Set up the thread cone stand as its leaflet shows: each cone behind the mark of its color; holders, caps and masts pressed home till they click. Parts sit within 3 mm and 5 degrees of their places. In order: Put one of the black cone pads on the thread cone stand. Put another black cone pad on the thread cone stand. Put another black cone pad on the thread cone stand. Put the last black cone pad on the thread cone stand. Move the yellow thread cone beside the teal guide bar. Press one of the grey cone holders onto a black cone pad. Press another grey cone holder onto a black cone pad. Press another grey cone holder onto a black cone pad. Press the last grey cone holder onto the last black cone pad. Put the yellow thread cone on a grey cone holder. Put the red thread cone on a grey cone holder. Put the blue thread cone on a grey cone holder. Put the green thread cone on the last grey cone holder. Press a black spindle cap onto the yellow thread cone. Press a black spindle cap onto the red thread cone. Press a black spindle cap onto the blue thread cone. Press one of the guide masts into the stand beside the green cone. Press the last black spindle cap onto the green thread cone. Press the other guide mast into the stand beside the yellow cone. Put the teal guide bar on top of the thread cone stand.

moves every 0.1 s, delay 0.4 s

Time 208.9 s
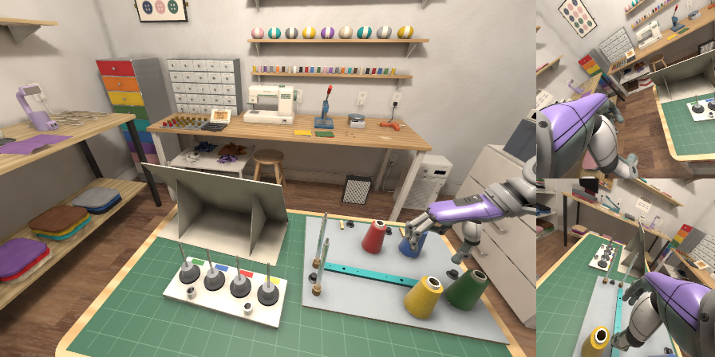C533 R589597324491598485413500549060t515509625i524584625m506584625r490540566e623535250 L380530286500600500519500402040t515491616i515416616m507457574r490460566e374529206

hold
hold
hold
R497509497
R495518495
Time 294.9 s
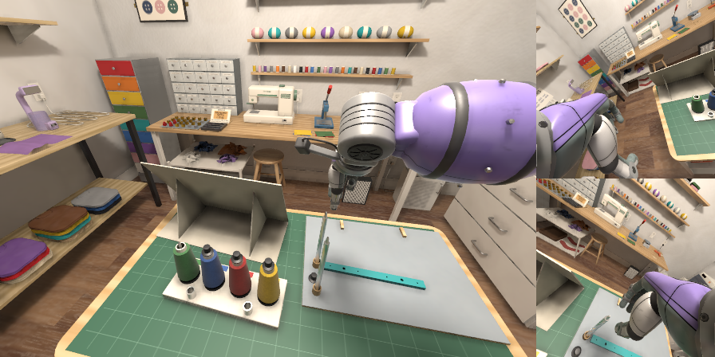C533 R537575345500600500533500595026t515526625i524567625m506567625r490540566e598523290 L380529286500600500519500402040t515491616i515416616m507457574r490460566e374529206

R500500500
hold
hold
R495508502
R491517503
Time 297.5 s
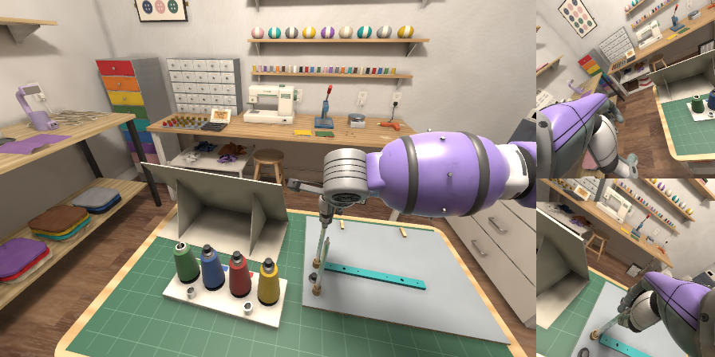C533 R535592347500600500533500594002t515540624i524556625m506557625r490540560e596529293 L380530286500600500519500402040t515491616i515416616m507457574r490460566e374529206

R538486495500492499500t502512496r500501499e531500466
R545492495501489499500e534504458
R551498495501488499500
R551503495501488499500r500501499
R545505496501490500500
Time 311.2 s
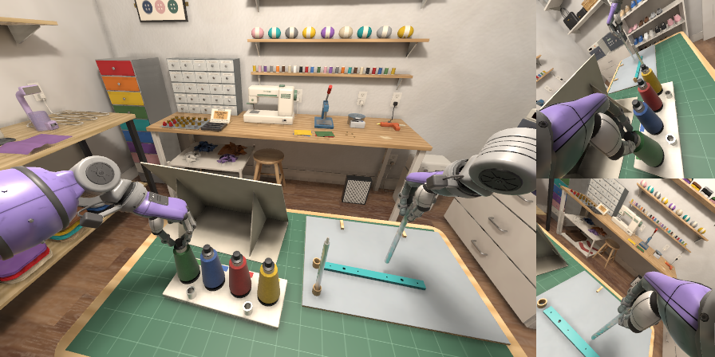C533 R578582342502600503504497600002t514539624i523556625m505556625r490543555e621535255 L444601340500600500407500464014t515469624i524438625m506441626r490457556e395548266

L499485499500496500500r500501505
L497470497500491500500r500501504
L492458493500486500500
L487454489500483500500
L481457484500482500500
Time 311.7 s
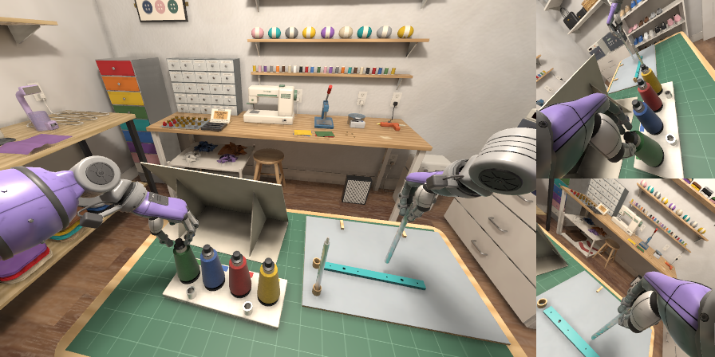C533 R578582342502600503504497600002t514539624i523556625m505556625r490543555e621535255 L444601340500600500407500464023t515472624i524434625m506433626r490459562e395548266

L476463481500481500500e480479470
L474471478499481500500e481482467
Rt501511496 L472476476499480500500
L471482475500480500500
L470484475500481500500
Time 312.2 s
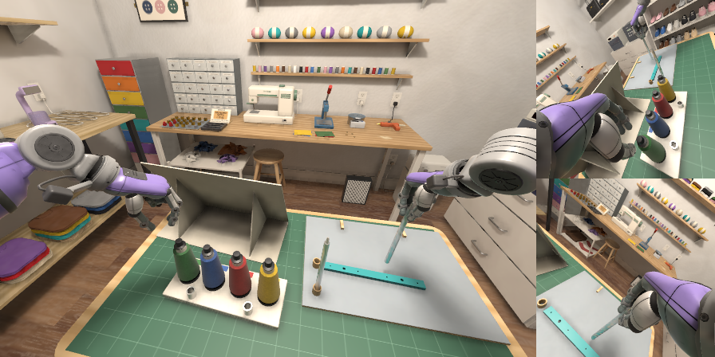C533 R578582342502600503504497600002t514539624i523556625m505556625r490543555e621535255 L439581335500600501419500442024t515472624i524434625m506433626r490460566e386539257

L469488475500481500500
L469490475499481500500
L469493474499481499500
L468494473500480500500
L468495473500481500500
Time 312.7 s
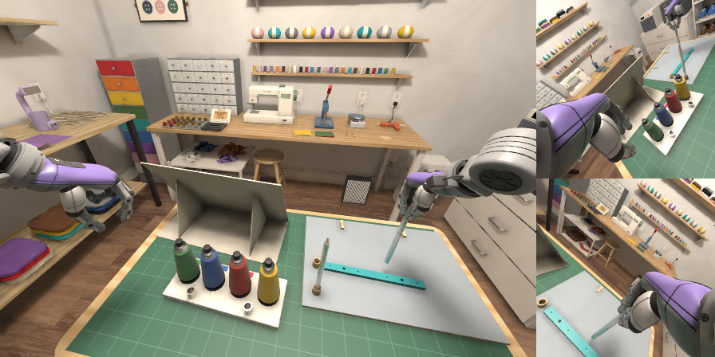C533 R578582342502600503504497600002t514539624i523556625m505556625r490543555e621535255 L424569323500600501444500417024t515472624i524434625m506433626r490460566e377533238

L467495473499481500500
L464495470499481500500
L463494469500481500500
L461494467500481500500
L461495467499482500500
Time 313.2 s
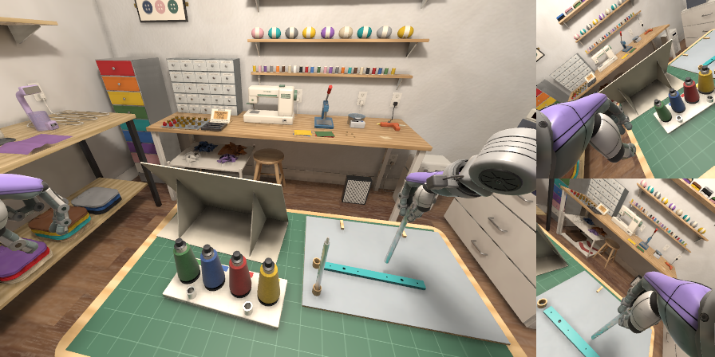C533 R578582342502600503504497600002t514539624i523556625m505556625r490543555e621535255 L405564307500600501480501402024t515472624i524434625m506433626r490460566e374533214

L465495471499487500500
L472496477500492500500e505505477
L485498487500496501500
L495499496
L499500500499500500500
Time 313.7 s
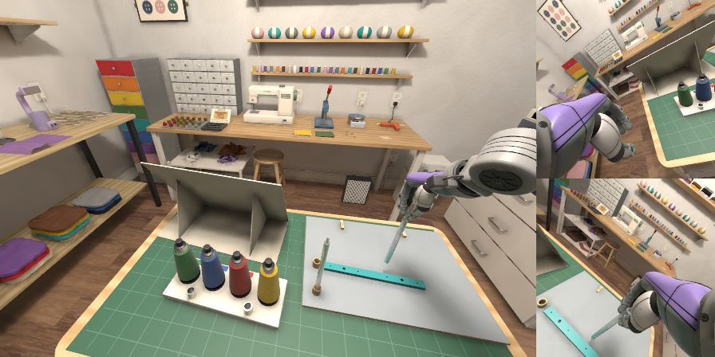C533 R578582342502600503504497600002t514539624i523556625m505556625r490543555e621535255 L387562292500600500512500401024t515472624i524434625m506433626r490460566e375534197

hold
hold
R495492499
R489483499
R478476498
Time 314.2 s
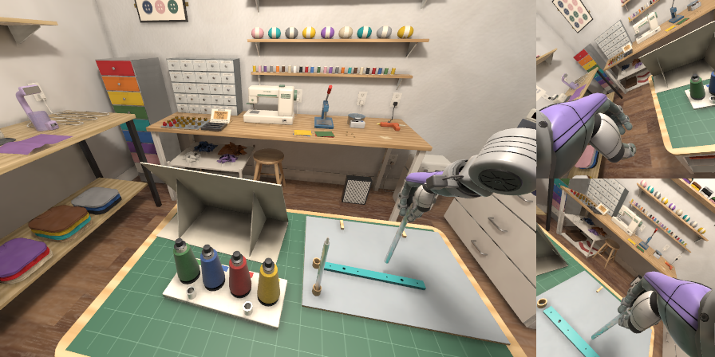C533 R578582342502600503504497600002t514539624i523556625m505556625r490543555e621535255 L379561286500600500519500402024t515472624i524434625m506433626r490460566e377535191

R467474497
R456474495
R451477494500499500500e484483530
R448480493e481480533
R447482493e477478535
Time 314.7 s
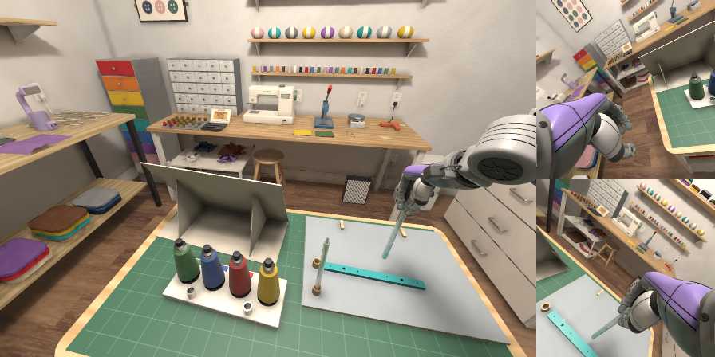C533 R574577341502600503504497600002t514539624i523556625m505556625r490543555e621534257 L379561286500600500519500402024t515472624i524434625m506433626r490460566e377535191

R446484492e472479537
R446484492500499500500e468479536
R446485492e464477534
R445486493
R446486493499499500500
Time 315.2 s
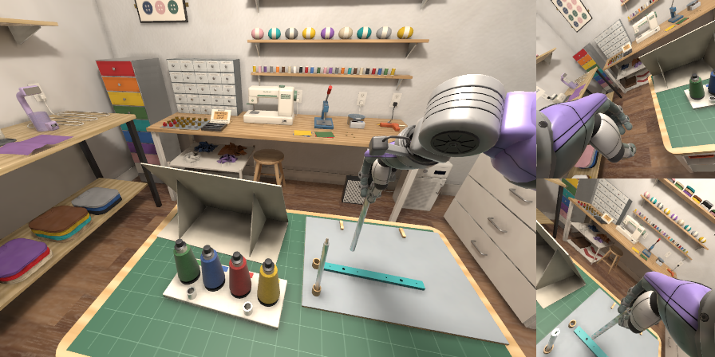C533 R545564338502600503503497600002t514539624i523556625m505556625r490543555e609523278 L379561286500600500519500402024t515472624i524434625m506433626r490460566e377535191

R445486492
R445486492e450480523
R445487492e449479518
R446486492501499500500e449482514
R445487492e448485511
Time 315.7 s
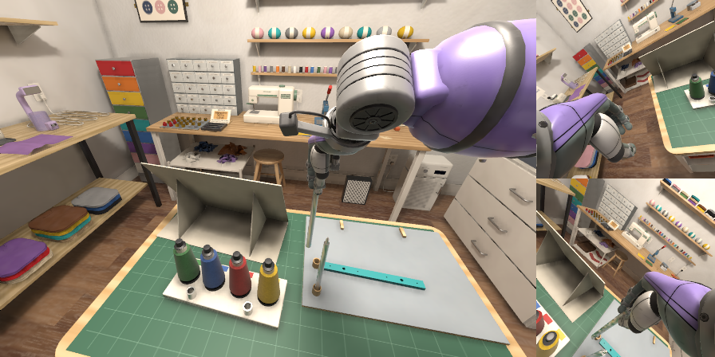C533 R519557334502600503502497600002t514539624i523556625m505556625r490543555e592514292 L379561286500600500519500402024t515472624i524434625m506433626r490460566e377535191

R444489492500499501500e446488508
R445494492e446492505
R445502492500499501500e446497503
R446510492e447502501
R452521494501499500500
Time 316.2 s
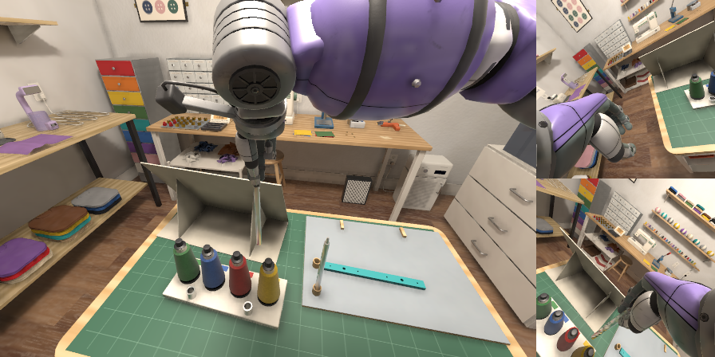C533 R487549330502600503501497600002t514539624i523556625m505556625r490543555e559502302 L379561286500600500519500402024t515472624i524434625m506433626r490460566e377535191

R459531495
R470541496
R478548497500499501500
R486550498e483525504
R492545499e488520503
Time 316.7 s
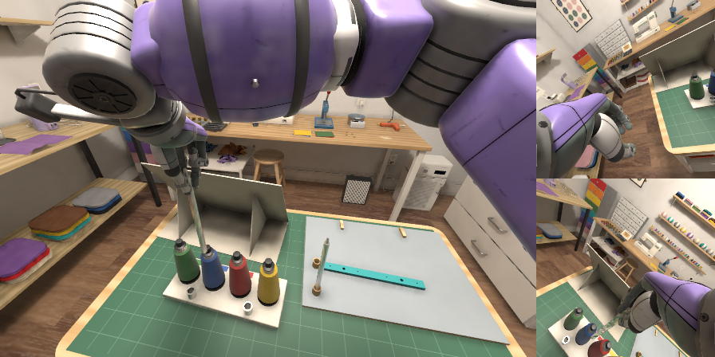C533 R459555326502600503500497600002t514539624i523556625m505556625r490543555e532505303 L379561286500600500519500402024t515472624i524434625m506433626r490460566e377535191

R496535499
R499525499
R501513500t503511496
hold
hold
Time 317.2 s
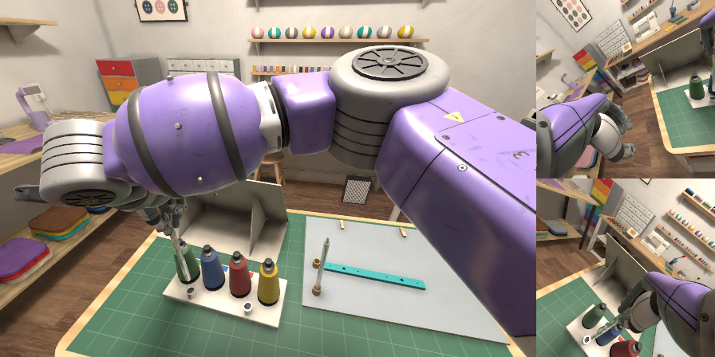C533 R450578325502600502499498600002t514539624i523556625m505556625r490543555e524517305 L379561286500600500519500402024t515472624i524434625m506433626r490460566e377535191

hold
hold
R499501500
R499502501
R498503501
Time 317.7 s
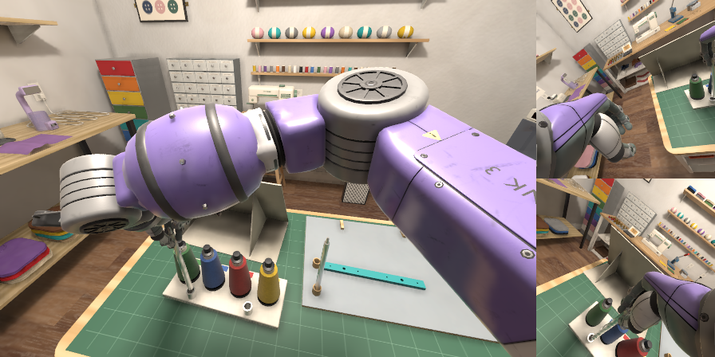C533 R450583324501600503499497600002t514539624i523556625m505556625r490543555e524519305 L379561286500600500519500402024t515472624i524434625m506433626r490460566e377535191

R498504501
R499504500e499511502
R500505500e499512502
R500506500e501510502
R500506500
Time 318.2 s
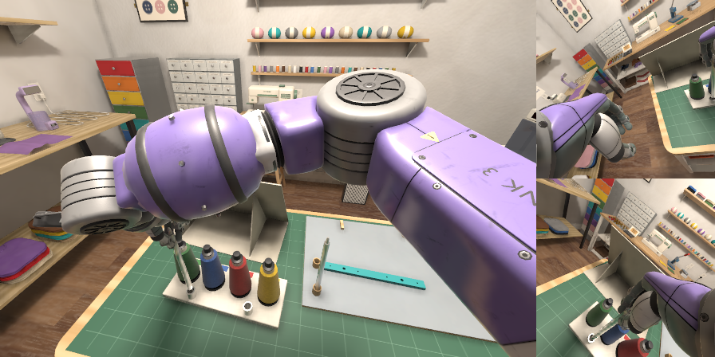C533 R450584325501600503499497600002t514539624i523556625m505556625r490543555e523520305 L379561286500600500519500402024t515472624i524434625m506433626r490460566e377535191

R500506499
R501504500
R501506499
R501506500501500501500
R501506500
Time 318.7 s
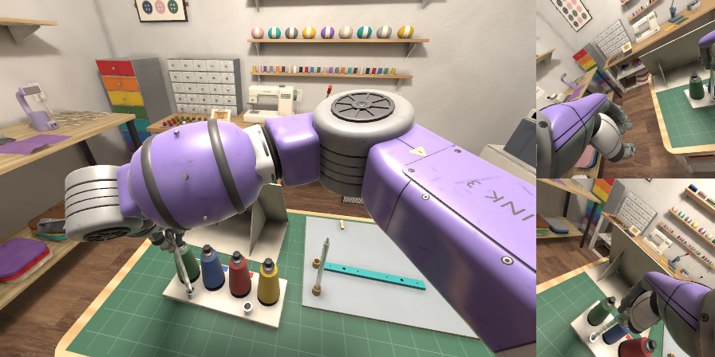C533 R449587325501600502499498600002t514539624i523556625m505556625r490543555e523524306 L379561286500600500519500402024t515472624i524434625m506433626r490460566e377535191

R501505500
R501505500
R500506500
R500506500
R500500500
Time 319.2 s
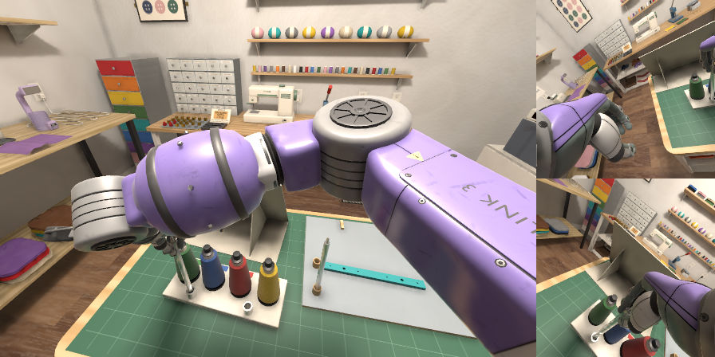C533 R450590325500600504499496600002t514539624i523556625m505556625r490543555e523526307 L379561286500600500519500402024t515472624i524434625m506433626r490460566e377535191

Rt501512496m500496498
R500500500
hold
hold
hold
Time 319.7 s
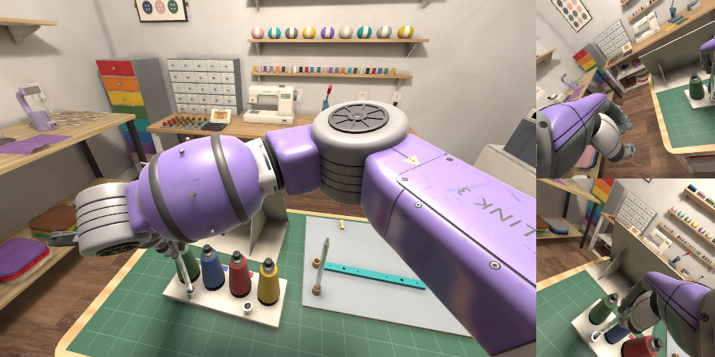C533 R450591325500600504499496600002t514539624i523555625m505555624r490543555e523527307 L379561286500600500519500402024t515472624i524434625m506433626r490460566e377535191

hold
R500502499t503516495i498490496m500493497
R500504499t503517494i498489495
R500505499t503517494m500492496
R500506500
R500508500
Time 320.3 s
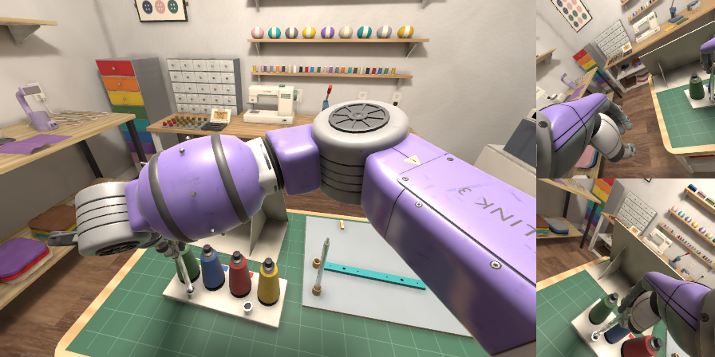C533 R450591325500600504499496600002t514539624i523555625m505556624r490543555e523527307 L379561286500600500519500402024t515472624i524434625m506433626r490460566e377535191

R501509500
R501509499
Rt503520492i499492497
hold
hold
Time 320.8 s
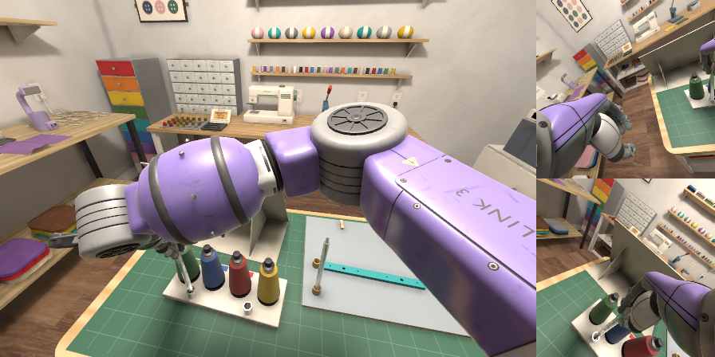C533 R450592325500600504499496600001t514539624i523555624m505555624r490543555e523528307 L379561286500600500519500402024t515472624i524434625m506433626r490460566e377535191

R500502500
R500498500
R500497501
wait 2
R499499500t501509497i498496499m500496499
R499500501t499500500i500499500m500499500
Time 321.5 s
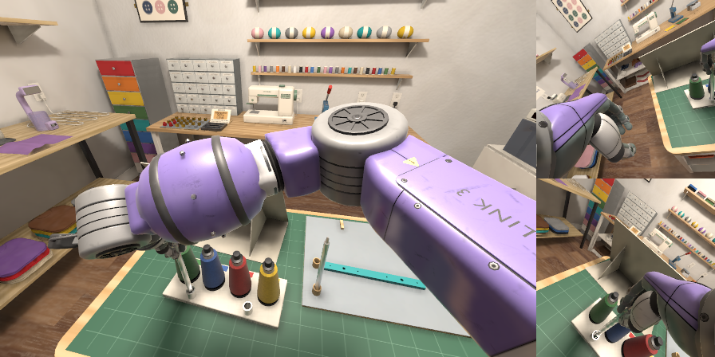C533 R450592324501600504499496600000t514541624i525555625m505556624r490543555e523528307 L379561286500600500519500402024t515472624i524434625m506433626r490460566e377535191

Rt500499500i500501500m500501500
R500501500t500499500i500502500m500502500
Rt500499500i500503500m500503500
Rt500498500i500503500m500503500
Rt501491500i500508500m500509500r500499504
Ri500506500m501509500r500499505
Ri499504500m501505500r500499505
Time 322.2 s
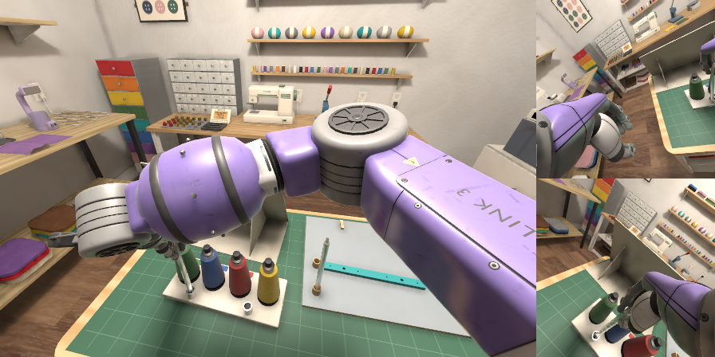C533 R450592324500600504499496600005t514538624i525557625m505558625r490543555e523528307 L379561286500600500519500402024t515472624i524434625m506433626r490460566e377535191

R502499501m501500500r500499505
R512495505t500497500i499503500m501500500r500499505
R524490509499500500500m500501500r500499504
R536486512i500502500e536486506
R544484514
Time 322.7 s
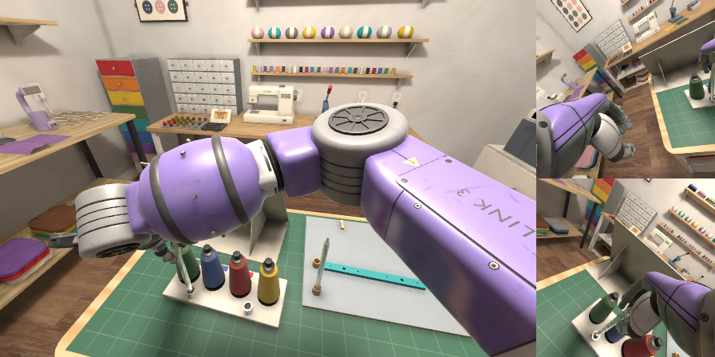C533 R450592324501600504499496600022t515529624i524565625m506567625r490542561e524528307 L379561286500600500519500402024t515472624i524434625m506433626r490460566e377535191

R547485513499500500500
R549487511
R551487510498500500500e553491496
R552489507e552492492
R552491504e552493489
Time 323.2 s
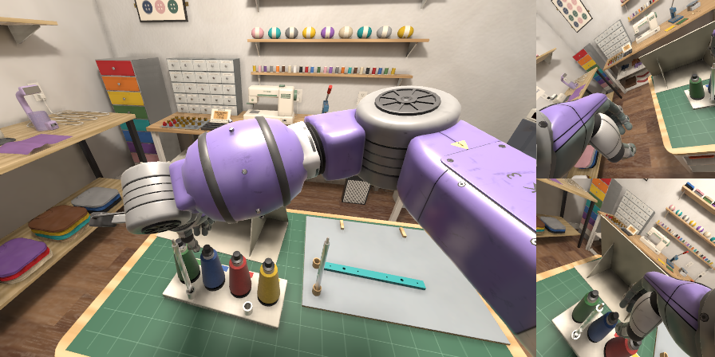C533 R466586330500600503499497600026t514527624i523567625m506568625r490540566e543522309 L379561286500600500519500402024t515472624i524434625m506433626r490460566e377535191

R551493502499500500500
R552496500
R552497498
R553500495499501499500e551503473
R551501492e546504470
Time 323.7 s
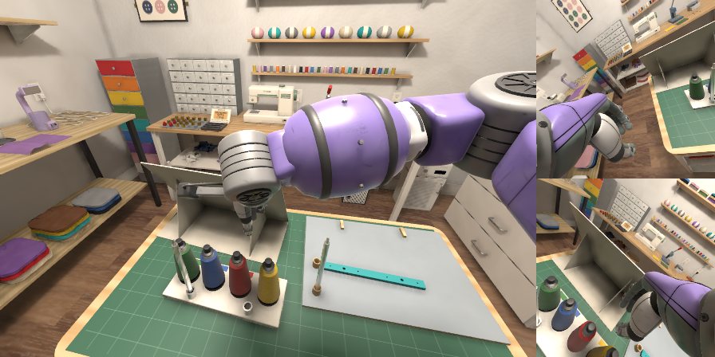C533 R494579333500600501498499600026t514526624i524567625m506568625r490540566e572519304 L379560286500600500519500402024t515472624i524434625m506433626r490460566e377535191

R546503491e543507469
R539505491
R531503493
R521503494
R511502497
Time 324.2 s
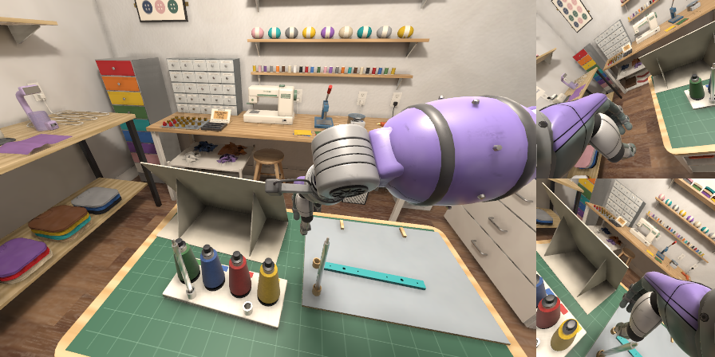C533 R519579331500600500499500600026t514526624i524567625m506568625r490540566e594521293 L379561286500600500519500402024t515472624i524434625m506433626r490460566e377535191

R503501499
hold
hold
hold
R495508500
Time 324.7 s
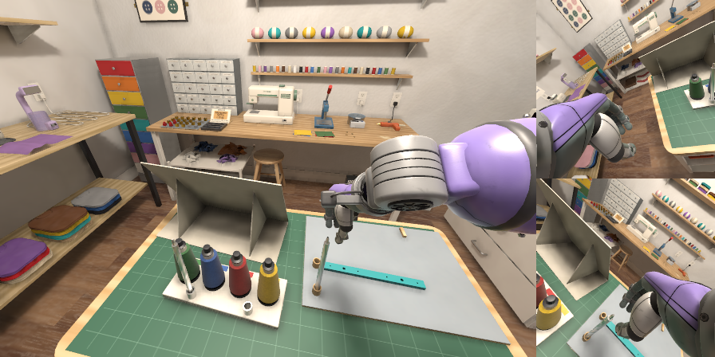C533 R533580328500600500499500600026t514526624i524567625m506568625r490540566e606525282 L379561286500600500519500402024t515472624i524434625m506433626r490460566e377535191

R491517500
R491523500
R494524500t501503500i500498500m500498500
R498521500t501505500i500495500m500496500e498506504
R499516500m500496500e498502503
R500508500t500504500i500495500m500496500e499501501
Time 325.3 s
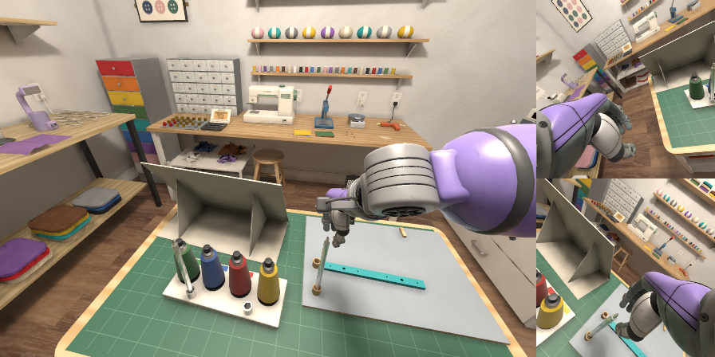C533 R531584328500600500499500600026t514526624i524567625m506568625r490540566e605526284 L379561286500600500519500402024t515472624i524434625m506433626r490460566e377535191

R500503500t500503500i500495500m500496500
Rt500504500i500495500m500496500
Rt500504500i500495500m500495500
Rt500504500i500495500m500495500
Rt500504500i500495500m500495500
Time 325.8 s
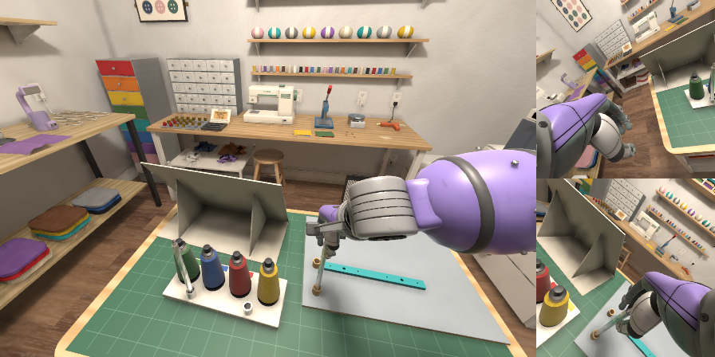C533 R530593328500600500499500600016t515531624i524562625m506563625r490540566e603529286 L379561286500600500519500402024t515472624i524434625m506433626r490460566e377535191

R500501500t500499500i500499500m500495500
Rt500504499i499498499m500499499
Rt501510497i499496498m500498498r500500498
Rt501512496r500500497
R500500500i499495498m500497498r500500497
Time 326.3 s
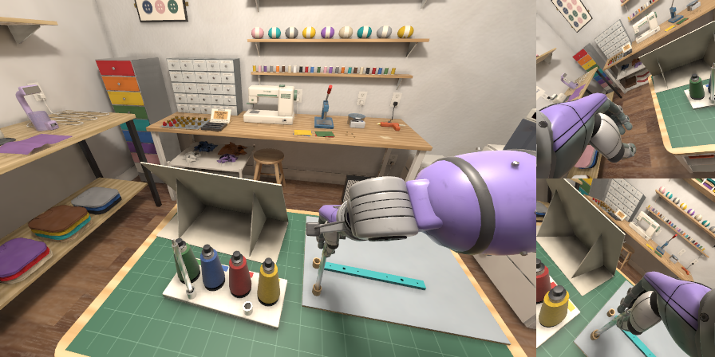C533 R530593328500600500499500600005t515535625i524555626m506556626r490540566e603529286 L379561286500600500519500402024t515472624i524434625m506433626r490460566e377535191

Ri499494498m500495498r500500497
Rr500500497
Rr500500497
Rt501510497m499495498r500500497
Rt501511497r500501497
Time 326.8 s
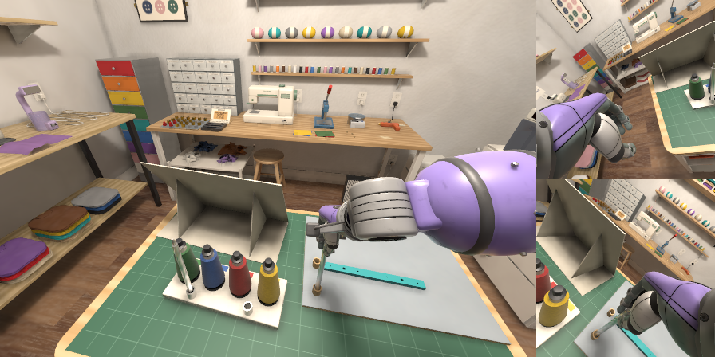C533 R530594328500600500499500600003t515538624i524555625m506556625r490540562e603529286 L379561286500600500519500402024t515472624i524434625m506433626r490460566e377535191

hold
R500499500i498494498
R498492500500499500500m500494498r500501499
R496483500t501511496
R493473500m500494497r499501499
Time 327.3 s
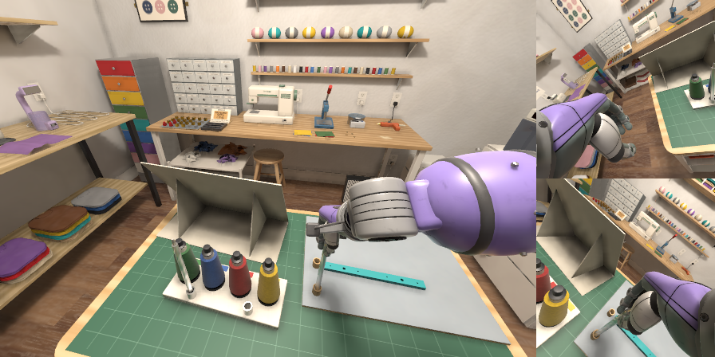C533 R530594328500600500499500600003t515537624i524554625m506556625r490541558e603529286 L379561286500600500519500402024t515472624i524434625m506433626r490460566e377535191

R490466499t501512496
R485459498i498493497
R480455497r500501500e484475509
R474452495e479469511
R470455492e473468512
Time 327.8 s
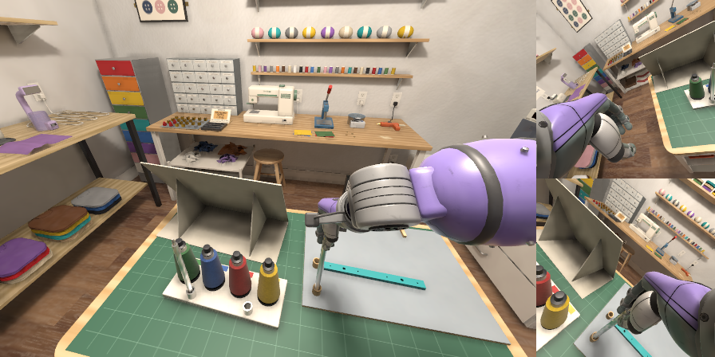C533 R528587328500600500499500600002t515538624i524554626m506556625r490542556e602527287 L379561286500600500519500402024t515472624i524434625m506433626r490460566e377535191

R465459490
R462463488
R461470488
R462477488
R466489488501500500500
